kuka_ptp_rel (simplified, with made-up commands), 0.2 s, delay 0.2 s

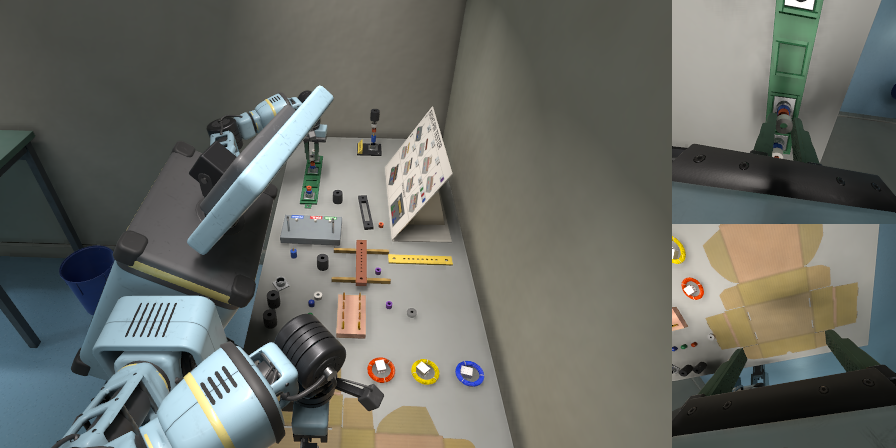R joints 33 117 23 125 126 -94 41, 341 -364 278, 0 0 -100, 0 -100 0, 110. L joints 140 112 -100 84 82 -97 -123, 241 739 78, 0 0 -100, -100 9 0, 22. Torso joints 358. Base. Camera 388 -695 983, -3 76 -65, 100 4 0

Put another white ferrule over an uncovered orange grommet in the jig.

L: PTP_REL {A1 -0.33, A2 0.33, A3 -0.86, A4 1.00, A5 -0.20, A6 1.26, A7 0.73}
L: GRIP(17.7)
